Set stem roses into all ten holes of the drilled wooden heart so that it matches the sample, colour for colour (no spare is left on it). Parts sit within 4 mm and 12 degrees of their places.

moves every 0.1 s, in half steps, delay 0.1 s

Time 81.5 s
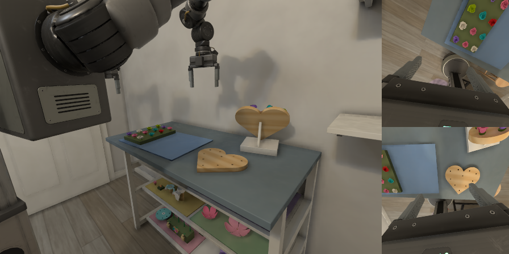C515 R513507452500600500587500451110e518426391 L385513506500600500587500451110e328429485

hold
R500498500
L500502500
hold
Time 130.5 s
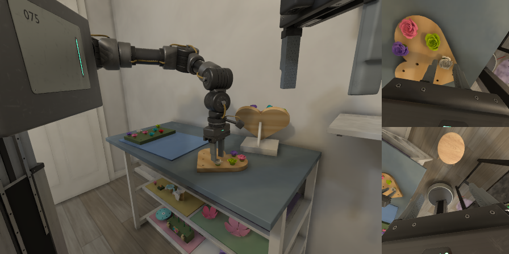C515 R537506305500600500504500400110e488423268 L519574409500600500433500426038e494478457

Re500498500 L437472569e464472582
L425478583500498500500
L418484588500498502500
L420488588500496500500
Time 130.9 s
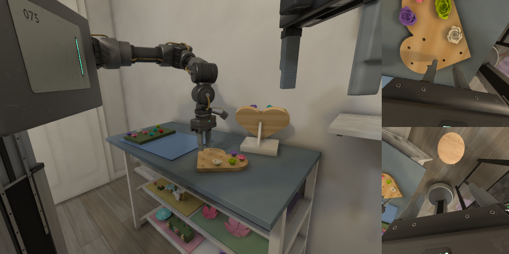C515 R537506305500600500505500400110e488423268 L505569424500600500434500425038e485473475

L420492586
L420492586501498502500
L420494586500498502500e420490580
L420496588500496502500e409490582
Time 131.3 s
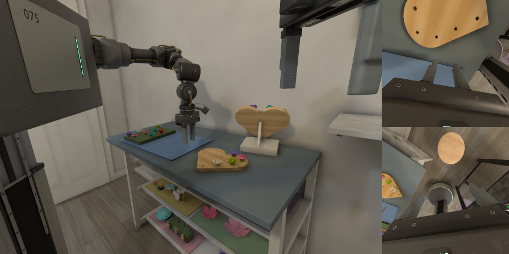C515 R537506305500600500504500400110e488423268 L490567441500600500436500423038e470472492

L420496586500496500500e402500578
L418496588e390508575
L420496586500498500500e381504569
L420500586
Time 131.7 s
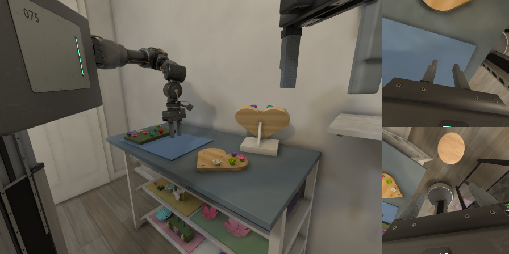C515 R537506305500600500505500400110e488423268 L473567459500600500437500422038e448473508

L422498587502496500500
L420498588
L420500586
L420502586500498500500
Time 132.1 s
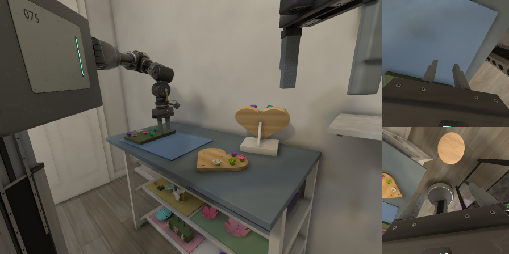C515 R537506305500600500505500400110e488423268 L458566476500600500439500421038e419475517

L420502586500496500500
L421502584
L420504586500496502500e369500488
Re498498500 L421504584e387480482
